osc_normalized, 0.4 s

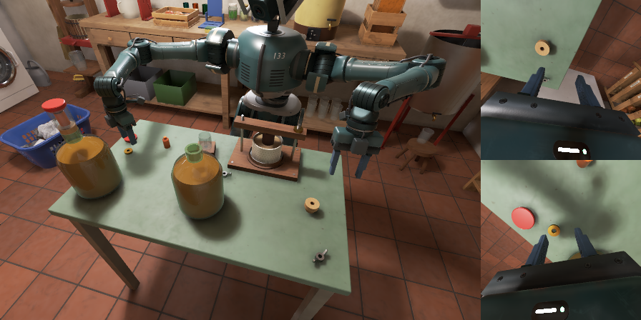R 497 -391 836, -2 0 -100, 31 95 -1, 52. L 463 363 928, 23 5 -97, -21 98 0, 60. Base. Camera 995 253 1400, -68 -26 -69, -37 93 2

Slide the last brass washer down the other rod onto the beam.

[0.035, -0.133, -0.072, 0.000, 0.000, 0.000, 0.06, 0.000, 0.000, 0.000, 0.000, 0.000, 0.000, -0.10, 0.000, 0.000, 0.000]
